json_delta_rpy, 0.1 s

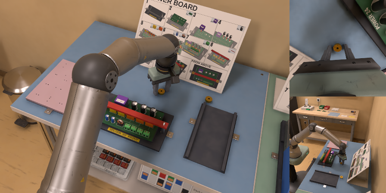R 658 -32 2, 0 -1 -100, -75 66 0, 41. Base. Camera -12 -209 760, 61 22 -76, 40 -91 6

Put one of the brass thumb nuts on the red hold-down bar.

{"arm": {"grip": 0.01}}
